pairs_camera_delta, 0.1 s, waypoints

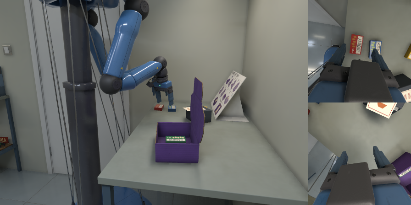R 63 -5 1204, 14 91 38, 73 16 -67, 80. L 44 -64 1488, 9 79 60, 98 5 -21, 80. Base. Camera 412, 0 -97 -24

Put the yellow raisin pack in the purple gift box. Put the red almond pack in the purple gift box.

R: position x=+52 y=-8 z=+43 rotation rx=+0.0 ry=+0.2 rz=-0.3 | L: position x=+0 y=+0 z=+0 | base forward=+0 left=+1 turn_left=+0.0
